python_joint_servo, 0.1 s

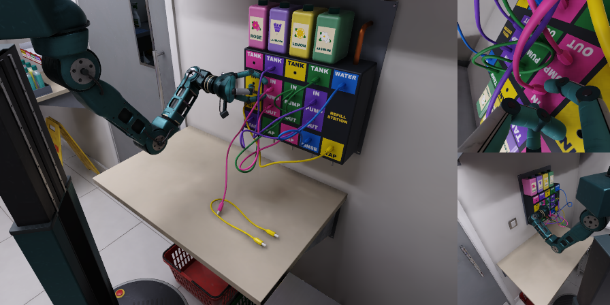R joints -40 26 103 -92 -93 -46, 599 138 1290, 97 -23 -8, 23 97 -10, 37, tips 0 29 106, 22 13 152, -22 13 152. Torso joints 823. Base. Camera 338 -815 1713, 12 82 -56, 99 -16 -2
arm.servo_j([-0.698, 0.449, 1.800, -1.608, -1.615, -0.805])
arm.gripper.move(0.037)
arm.move_thumb(0.000, 0.029, 0.106)
arm.move_index(0.022, 0.013, 0.152)
arm.move_middle(-0.022, 0.013, 0.152)
torso.move(0.823)
base.move(0.000, 0.000, 0.000)

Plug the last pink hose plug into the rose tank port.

arm.servo_j([-0.762, 0.429, 1.873, -1.645, -1.667, -0.844])
arm.move_index(0.023, 0.013, 0.151)
arm.move_middle(-0.023, 0.013, 0.151)
